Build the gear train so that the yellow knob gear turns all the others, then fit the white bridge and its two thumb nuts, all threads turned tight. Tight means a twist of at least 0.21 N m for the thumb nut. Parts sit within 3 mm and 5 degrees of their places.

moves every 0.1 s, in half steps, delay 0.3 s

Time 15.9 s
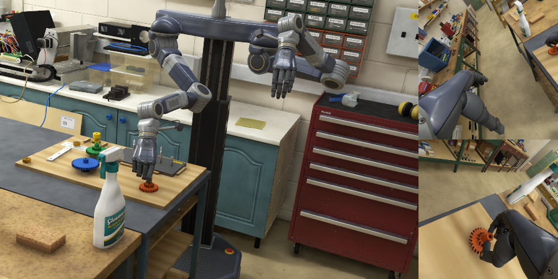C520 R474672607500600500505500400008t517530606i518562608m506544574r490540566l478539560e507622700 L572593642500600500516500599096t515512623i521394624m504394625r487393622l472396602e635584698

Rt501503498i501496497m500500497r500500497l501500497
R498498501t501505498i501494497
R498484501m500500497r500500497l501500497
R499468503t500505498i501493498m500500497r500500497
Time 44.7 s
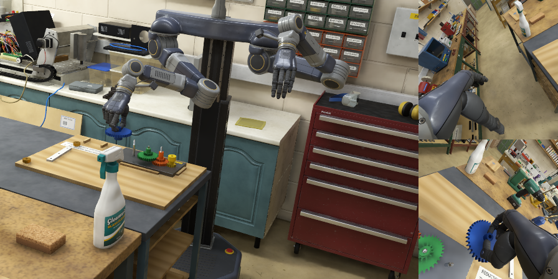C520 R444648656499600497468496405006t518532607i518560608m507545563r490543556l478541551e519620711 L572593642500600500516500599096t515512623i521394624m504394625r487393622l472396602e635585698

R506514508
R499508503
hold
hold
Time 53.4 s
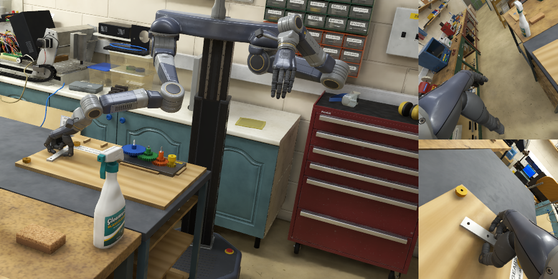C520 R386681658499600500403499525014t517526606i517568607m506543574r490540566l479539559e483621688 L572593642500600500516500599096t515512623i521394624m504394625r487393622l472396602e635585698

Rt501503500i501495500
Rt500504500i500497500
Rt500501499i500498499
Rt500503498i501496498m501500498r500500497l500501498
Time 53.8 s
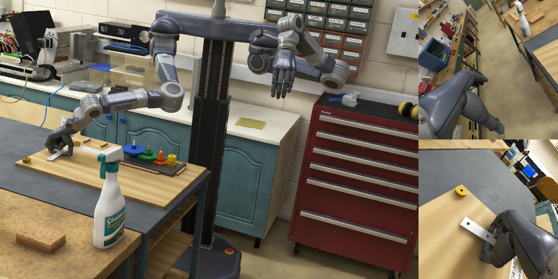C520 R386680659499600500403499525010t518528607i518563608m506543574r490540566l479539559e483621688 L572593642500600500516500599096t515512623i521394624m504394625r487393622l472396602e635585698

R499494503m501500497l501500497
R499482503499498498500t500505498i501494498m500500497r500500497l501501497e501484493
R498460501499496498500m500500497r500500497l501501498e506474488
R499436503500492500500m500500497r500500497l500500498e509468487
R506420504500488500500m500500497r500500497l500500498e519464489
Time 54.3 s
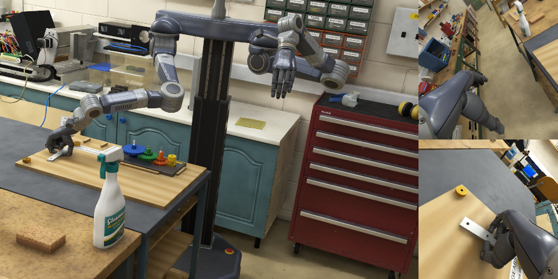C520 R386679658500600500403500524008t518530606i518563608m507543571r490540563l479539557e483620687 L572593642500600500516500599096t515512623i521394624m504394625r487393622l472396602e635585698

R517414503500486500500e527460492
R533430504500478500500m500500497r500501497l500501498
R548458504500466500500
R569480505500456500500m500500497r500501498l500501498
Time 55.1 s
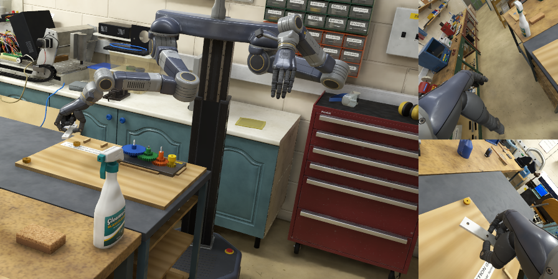C520 R401657659500600499401500490008t518530607i518563609m506543564r490541557l478541552e502609690 L572593642500600500516500599096t515512623i521394624m504394625r487393622l472396602e635584698

R605500506502448499500m500501499r499501499l500501499e566506568
R605502506500448500500e559508574
R603502506500448500500e550508573
R603500506501448497500
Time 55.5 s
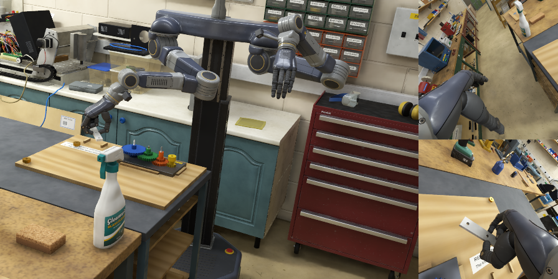C520 R424656659500600500412500452009t518530607i518563609m506544563r490542557l478541552e520610705 L572593642500600500516500599096t515512623i521394624m504394625r487393622l472396602e635584698

R605500506501448497500
R598500506500452500500
R587498505500456500500e521506559
R563504503501466497500e513502536
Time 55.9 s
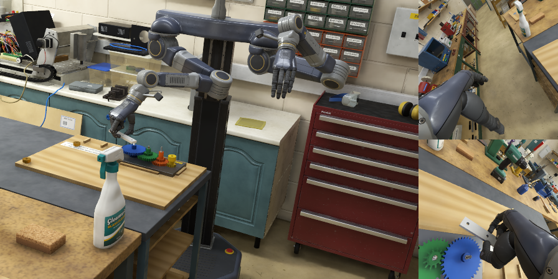C520 R448657660500600500438500421009t518530607i518563609m506545562r490542556l478542551e530612722 L572593642500600500516500599096t515512623i521394624m504394625r487393622l472396602e635584698

R530512503
R508514503
hold
R498500501
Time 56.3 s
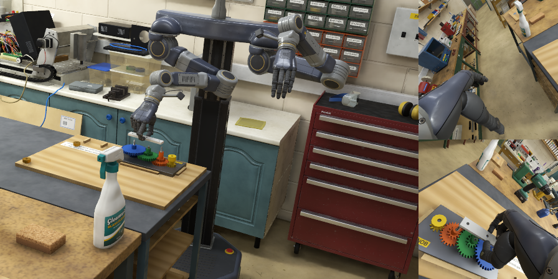C520 R465657660500600500463500407009t518530607i518563609m506545562r490542556l478542551e533614732 L572593642500600500516500599096t515512623i521394624m504394625r487393622l472396602e635584697

hold
hold
R497502504496500500500
R497506504494500501500
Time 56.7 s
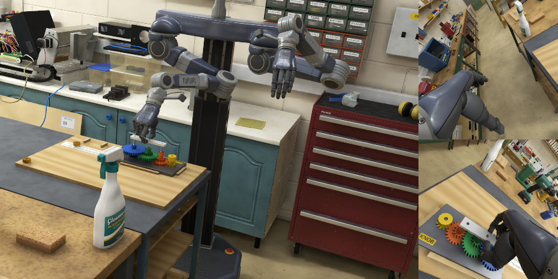C520 R466659660500600500463500407009t518530607i518563609m506545562r490542556l478542551e533614732 L572593642500600500516500599096t515512623i521394624m504394625r487393622l472396602e635584697

R497508504
R497508504498500501500
R498510501
R498512501
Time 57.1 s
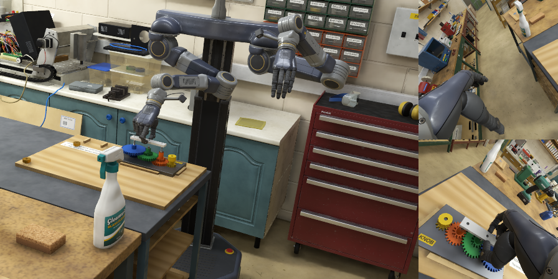C520 R466660660500600497463498407009t518530607i518563609m506545562r490542556l478542551e533616734 L572593642500600500516500599096t515512623i521394624m504394625r487393622l472396602e635584698

R499514503
R499514503
R499512503
R499512503
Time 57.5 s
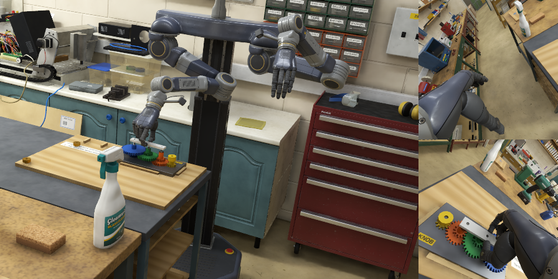C520 R465663660499600497463497407009t518530607i518563609m506545562r490542556l478542551e532617735 L572593642500600500516500599096t515512623i521394624m504394625r487393622l472396602e635584698

hold
R498502501
hold
hold
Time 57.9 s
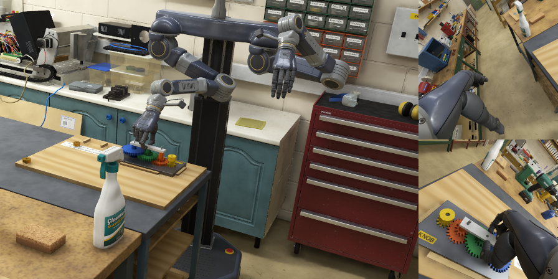C520 R466665660499600497463497407009t518530607i518563609m506545562r490542556l478542551e532619736 L572593642500600500516500599096t515512623i521394624m504394625r487393622l472396602e635584698

Rt500502499i500495498r500501500
Rt500501499i500498499
Rt500499500i500501500r500499500
R497498504t500497500i500502500r500499500
R497488504t500496501i500503500
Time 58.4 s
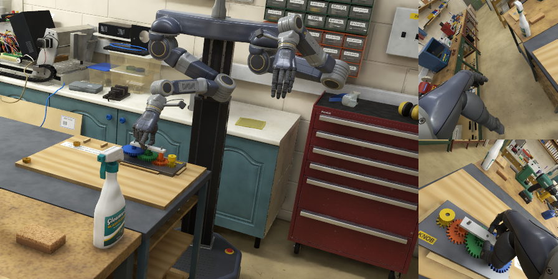C520 R466665660499600497463497407009t518530607i518563609m506545562r490543556l478542551e532619736 L572593642500600500516500599096t515512623i521394624m504394625r487393622l472396602e635584697

R499476503t500496500i500504500
R499460503t499495500i499507499m500499505r500500503l500498503
R499446503m500498507r500499503l500499504e509468482
R497454504m500499509r500499507l501498505
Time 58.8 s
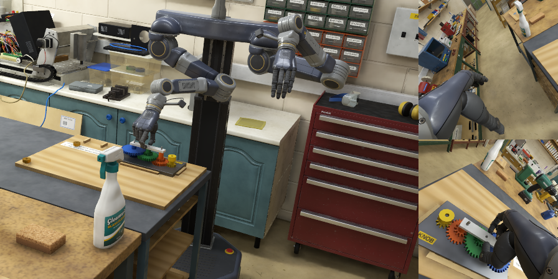C520 R466663660499600497463497407015t518526607i518566609m506545562r490542556l478542551e532618735 L572593642500600500516500599096t515512623i521394624m504394625r487393622l472396602e635584697

R496470502m500500506l500500503
R496484502m500500504r500500504l500500503
Rm500500502r500500502l500500502
Rr500500502
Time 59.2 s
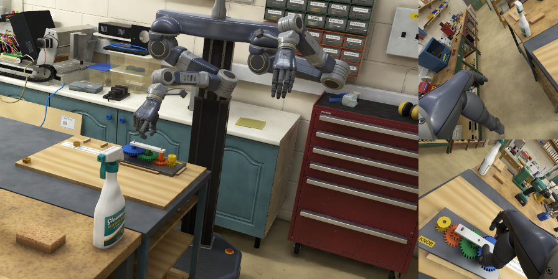C520 R466653660499600497463497407021t517522607i517572608m506543572r490540563l478540556e534612732 L572593642500600500516500599096t515512623i521394624m504394625r487393622l472396602e635584698

Rl501500501
Rl501500501
Rt501498504i500503506m500500505
Rt501490513i501514515m499502521l500499501
Rt500477517i503525516m498522542
Rt499471511i504524509m500555543
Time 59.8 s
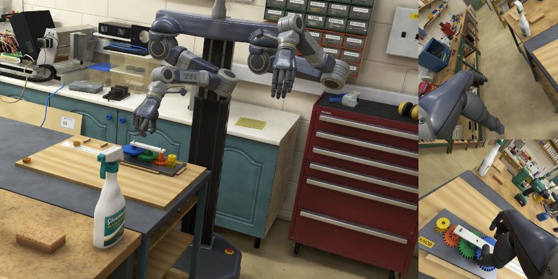C520 R465653660499600497463497407022t517522608i517573610m506543575r490541566l479540559e534612732 L572593642500600500516500599096t515512623i521394624m504394625r487393622l472396602e635584698

Rt500479503i506516501m501553526
Rt498490499i505508499m502536507
Rt498496499m501516500
hold
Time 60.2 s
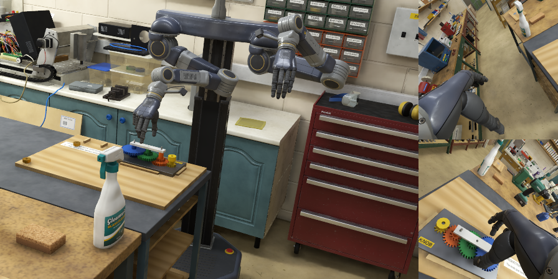C520 R465653660499600497463497407089t517492624i521602625m505590625r490541566l478539559e534612732 L572593642500600500516500599096t515512623i521394624m504394625r487393622l472396602e635584698

hold
R486500498t500507501i500491501m500494500
R469500495t500511501i500485501m500489500
R443500487t500514501i500486501m500489500
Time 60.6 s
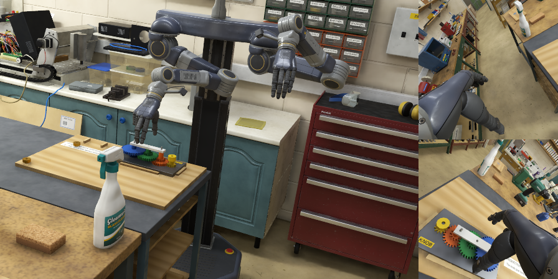C520 R465653660499600497463497407096t515488623i524606624m506606625r490541566l478539559e534612732 L572593642500600500516500599096t515512623i521394624m504394625r487393622l472396602e635584698

R420500481t500512500i500488500m500488500e455508411
R407502478502498499500t500511500i500488500m500488500e443506399
R402500476t500512500i500489500m500488500e431506402
R400500477t500512500i500490500m500488500e424504410
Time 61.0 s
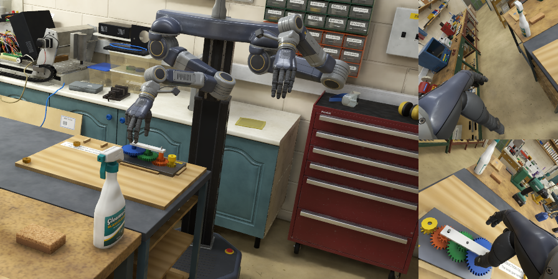C520 R454653657499600497463497407072t515504625i524588626m506592626r490541566l478539559e528614719 L572593642500600500516500599096t515512623i521394624m504394625r487393622l472396602e635584697

R400500477t500509500i500495500m500495500e417500418
R400500477t500502500i500497500m500495500e412498427
R400498477500500500500t500498500m500499500e409494435
R400500477500498500500t500503499i500496499m500496499r500500499l501500499e407494445
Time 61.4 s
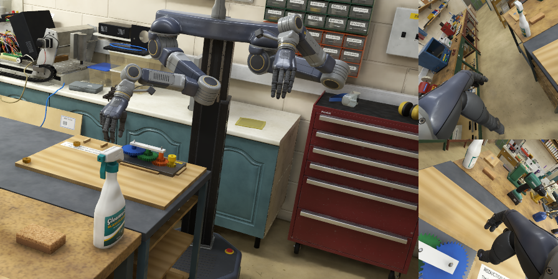C520 R432653651500600498464498407044t515517625i524576626m506578626r490541566l478539559e510615699 L572593642500600500516500599096t515512623i521394624m504394625r487393622l472396602e635585698

R400500477t500502500i500499500m500498500r500500501l501500500e407490453
R399500475t500504500i500499500m500498500r500499500e406488461
R399500475t500500501i500502500r500500501e403486469
R400500477t500499500i500501500e403486478
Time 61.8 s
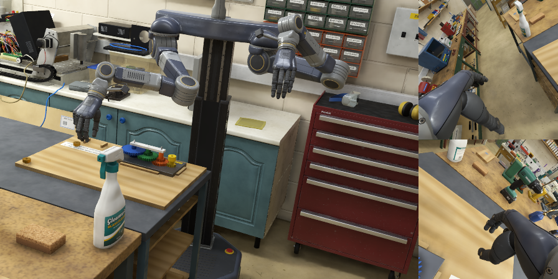C520 R410654646501600499465499406040t515519624i524573625m506574625r490540565l479539559e490613686 L572593642500600500516500599096t515512623i521394624m504394625r487393622l472396602e635585698

R400500477500500500500t500499500e402484485
R400500477m500501500e401482492
R403502478499500503500e402484500
R412516478499500503500e407490509
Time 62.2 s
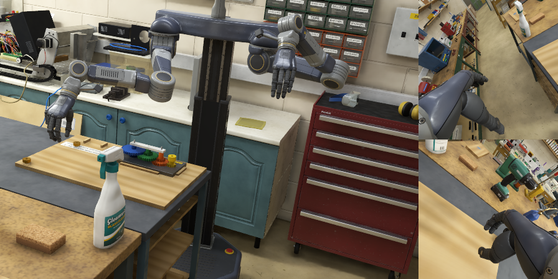C520 R388654640501600500466500406040t515519625i524574625m506574625r490540566l479539559e467609681 L572593642500600500516500599096t515512623i521394624m504394625r487393622l472396602e635585698

R426534480
R452552487498500501500
R478564495
R495554498
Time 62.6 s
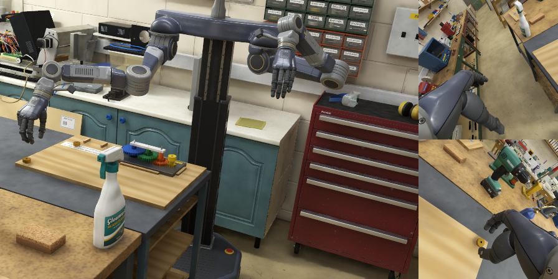C520 R368658635501600500466500406041t515519625i524574625m506575625r490540566l479539559e447607683 L572593642500600500516500599096t515512623i521394624m504394625r487393622l472396602e635585698

R502534499
R503516501
hold
R501500502
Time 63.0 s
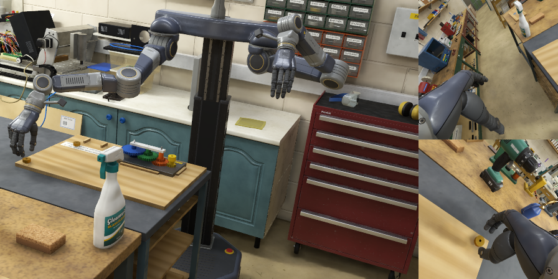C520 R365669634501600500466500406041t515519625i524574625m506575625r490540566l479539559e442611686 L571593642500600500516500599096t515512623i521394624m504394625r487393622l472396602e635585698

hold
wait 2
R502510504
R503520505503500501500
R501524506
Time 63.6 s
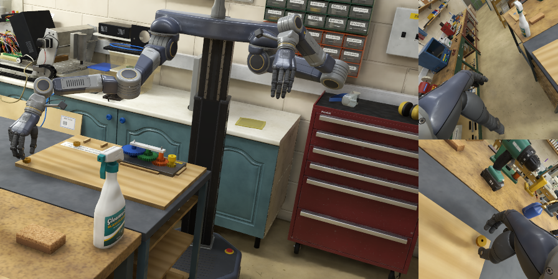C520 R365670634500600500466500406041t515519625i524574625m506575625r490540566l479539559e442612686 L572593642500600500516500599096t515512623i521394624m504394625r487393622l472396602e635584698

R500520504
R501512502
hold
hold
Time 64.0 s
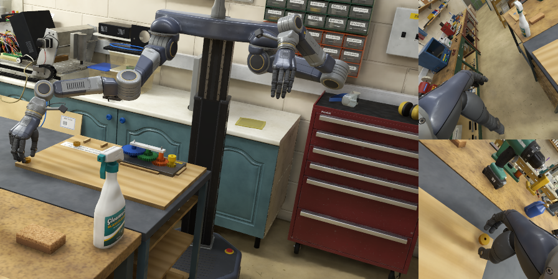C520 R365675635500600501466501406041t515519625i524574625m506575625r490540566l479539559e442614687 L572593642500600500516500599096t515512623i521394624m504394625r487393622l472396602e635585698

hold
Rt500506500i500495500m500495500
hold
Rt500505500i500495500m500495500
Rt500505500i500495500m500495500
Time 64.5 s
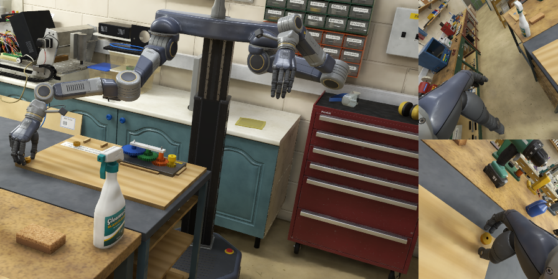C520 R365676635500600501466501406038t515520625i524573625m506574625r490540566l479539559e442614687 L572593642500600500516500599096t515512623i521394624m504394625r487393622l472396602e635585698

Rt500505500i500495500m500495500
Rt500505500i500495500m500495500
Rt500502500i500495500m500495500
Rt500503499i499499499m500499499
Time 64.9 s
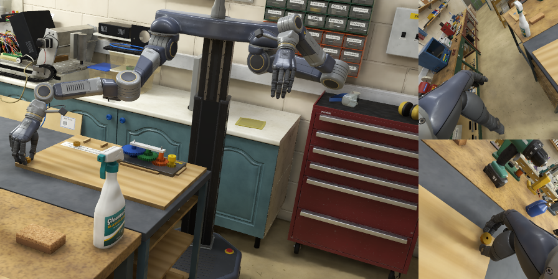C520 R365676635500600501466501406024t515527625i524566625m506567625r490540566l479539559e442614687 L572593642500600500516500599096t515512623i521394624m504394625r487393622l472396602e635585698

Rt500508498i499498499m500498499r500500498l500500499
Rt501513496i499496499m500496498r500500497l500500497
Ri499495499m500495498r500500497
R499498503t501512497i499493498m500494498r500500497l501500497e496520511
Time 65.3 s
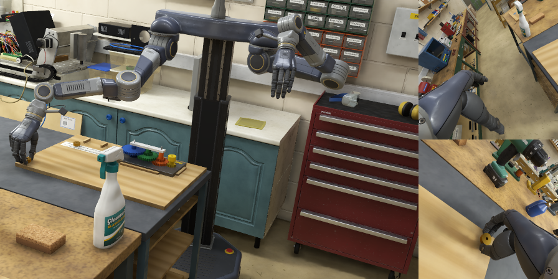C520 R365676635500600501466501406022t515528625i524565625m506565625r490540566l479539559e442614687 L572593642500600500516500599096t515512623i521394624m504394625r487393622l472396602e635585698

Rr500500497e493536519
Rr500500497l501501498e493538523
Rr500500497l500500498e490536525
Re488534526
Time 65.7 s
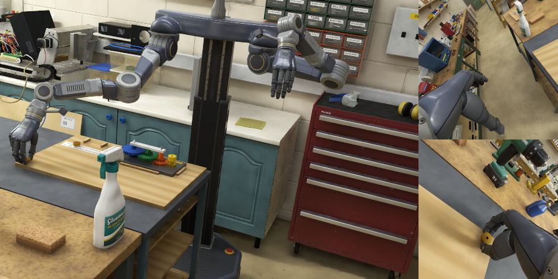C520 R365676635500600501466501406021t515529624i524564625m506565625r490540562l479539555e441618689 L572593642500600500516500599096t515512623i521394624m504394625r487393622l472396602e635585698

Rr500501497l500500498e486532527
Re484528527
Re482524528
Rr499501499l500501499e481522529
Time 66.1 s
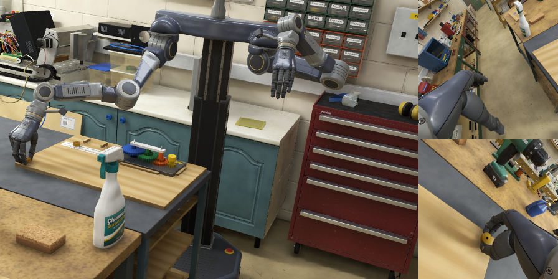C520 R365676635500600501466501406021t515529624i524564625m506565625r490540559l479540553e439626695 L571593642500600500516500599096t515512623i521394624m504394625r487393622l472396602e635585698

Re479522530
Re479518530
Rr500501499l500501499e476514529
Re476512529
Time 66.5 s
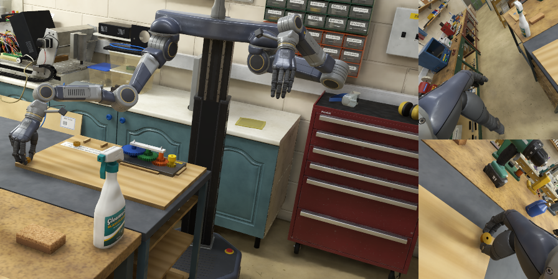C520 R365676635500600501466501406021t515529624i524564625m506565625r490542557l478541552e435632701 L571593642500600500516500599096t515512623i521394624m504394625r487393622l472396602e635585698

Re476510529
Re474506528
Re474504528
Re474502528
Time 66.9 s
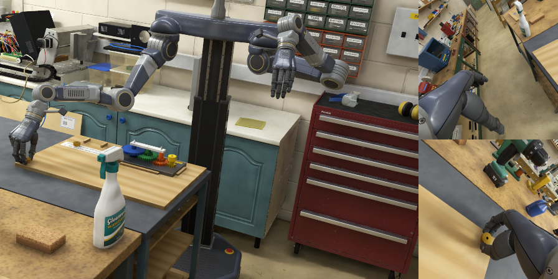C520 R365676635500600501466501406021t515529624i524564625m506565625r490542556l478542551e430635708 L571593642500600500516500599096t515512623i521394624m504394625r487393622l472396602e635585698

Re473498526
Re473496526
Re473494526
Re472492524
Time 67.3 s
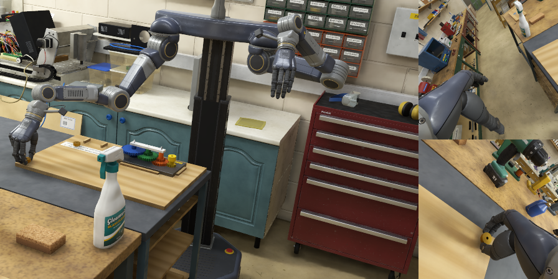C520 R365676635500600501466501406021t515529624i524564625m506565625r490542556l478542551e424636714 L571593642500600500516500599096t515512623i521394624m504394625r487393622l472396602e635585698

Re472490524
Re471486523
Re471482523
Re471480523
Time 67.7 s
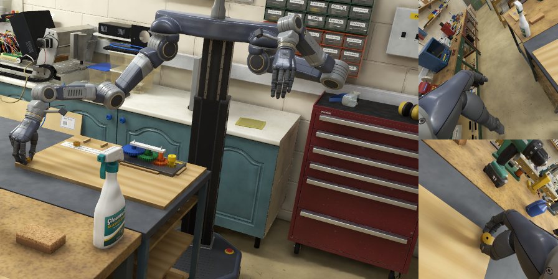C520 R365676635500600501466501406021t515529624i524564625m506565625r490542556l478542551e418634720 L571593642500600500516500599096t515512623i521394624m504394625r487393622l472396602e635585698

Re472480520
Re473478517
Re473472517
R501490502498498501500e477474513
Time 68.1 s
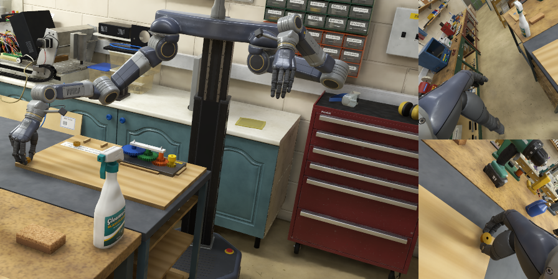C520 R365676635500600501466501406021t515529624i524564625m506565625r490542556l478542551e412631726 L571593642500600500516500599096t515512623i521394624m504394625r487393622l472396602e635585698

R501478502498492501500e485480505
R502458504500486500500
R502432504500478500500
R508418503500472500500
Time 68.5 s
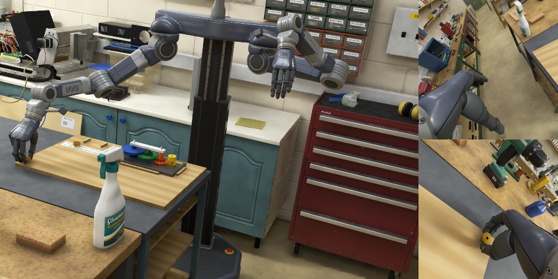C520 R365674635499600500469500405021t515529624i524564625m506565625r490542556l478542551e407626729 L571593642500600500516500599096t515512623i521394624m504394625r487393622l472396602e635585698

R523416507500470500500
R540430510500458500500
R555456514500436500500
R574480516502422499500
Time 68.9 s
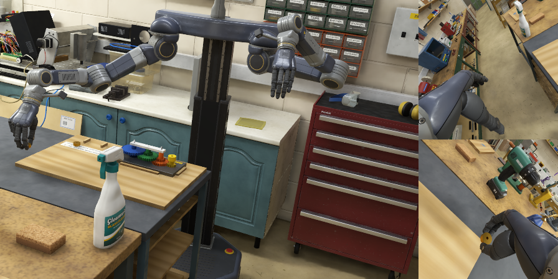C520 R367658635499600500488500401021t515529624i524564625m506565625r490542556l478542551e403620729 L571593642500600500516500599096t515512623i521394624m504394625r487393622l472396602e635585698

R591494519501416497500e503492483
R602498520499414498500e505496482
R607498520500414500500e510498475
R608500522500414500500e513496467
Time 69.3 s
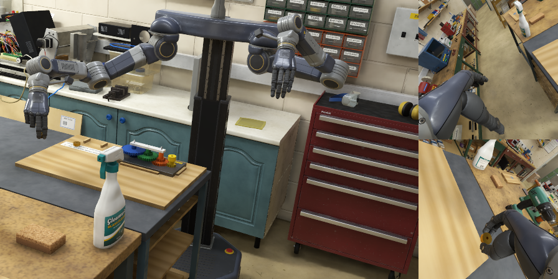C520 R383652638499600500542500409021t515529624i524564625m506565625r490542556l478542551e403618727 L571593642500600500516500599096t515512623i521394624m504394625r487393622l472396602e635585698

R608500522502414499500
R608500522502414499500
R608500522502414499500
R608502522502414499500e524488453
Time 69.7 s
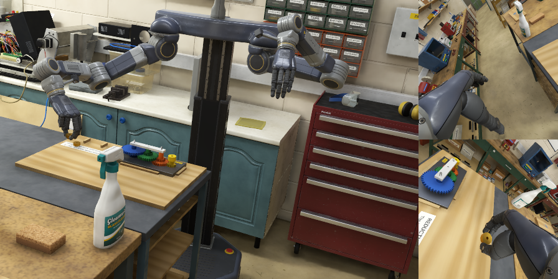C520 R406652642499600499589500454021t515529624i524564625m506565625r490542556l478542551e405617721 L571593642500600500516500599096t515512623i521394624m504394625r487393622l472396602e635584698

R608500522500416500500e520478453
R608500522500416500500e517462452
R606500523503414501500e519446447
R606500523503414501500t501511497i500495498m499493497r500501500e527438441
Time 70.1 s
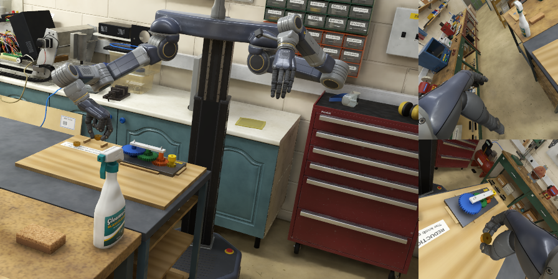C520 R430652646500600498598501518021t515529624i524564625m506565625r490542556l478542551e410615712 L571593642500600500516500599096t515512623i521394624m504394625r487393622l472396602e635585698

R606500523500416500500e538434435
R606500523500416500500e553430430
R603500522502416499500e568428432
R599498522502420499500e580432435
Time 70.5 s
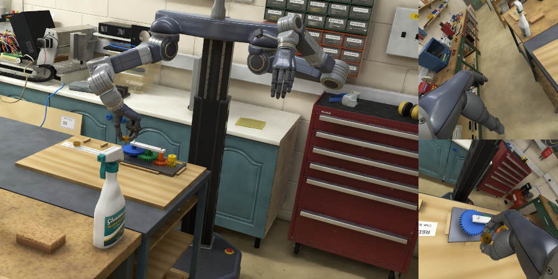C520 R453652650500600499566501575020t515529624i524564625m506565625r490543556l478542551e415602700 L572593642500600500516500599096t515512623i521394624m504394625r487393622l472396602e635584698

R586498519500428500500e580458449
R562502515500446500500e562486468
R531510510500474500500
R509514505499492498500
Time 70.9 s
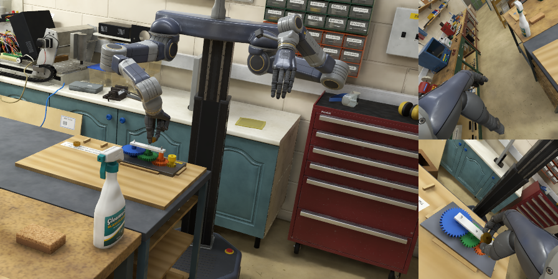C520 R477652654500600500506500600020t515529624i525564625m505565625r490543556l478542551e431589686 L572593642500600500516500599096t515512623i521394624m504394625r487393622l472396602e635585698

R499508503
hold
hold
hold
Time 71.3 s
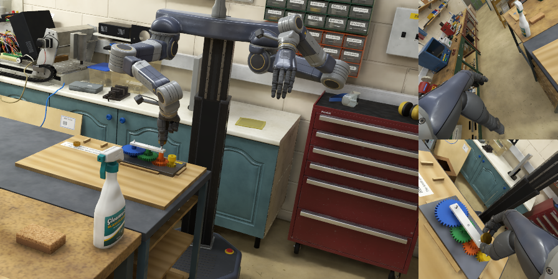C520 R479654655500600499498501600020t515529624i525564625m505565625r490543556l478542551e435589684 L572593642500600500516500599096t515512623i521394624m504394625r487393622l472396602e635584698

R499502503
R498506501499500498500
R496508502
R496506502
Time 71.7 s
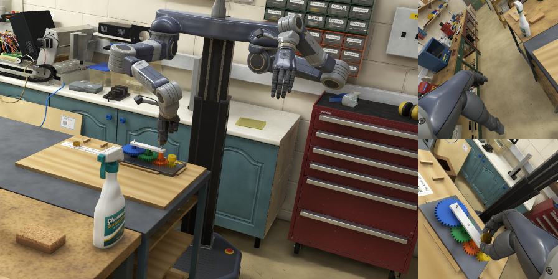C520 R480654655500600499498501600020t515529624i525564625m505565625r490543556l478542551e435589684 L572593642500600500516500599096t515512623i521394624m504394625r487393622l472396602e635584698

R499506503
R499508503
R499510503
R499508503
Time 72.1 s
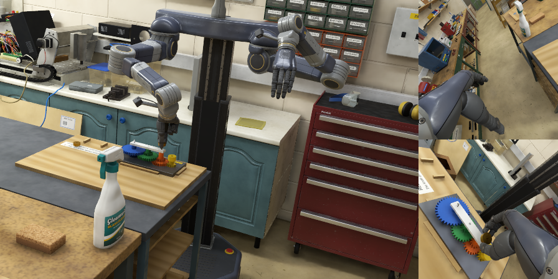C520 R479656655501600499498501600020t515529624i525564625m505565625r490543556l478542551e435590684 L572593642500600500516500599096t515512623i521394624m504394625r487393622l472396602e635584698

R499504503t500512497i498495499m501495498
hold
R499500503
hold
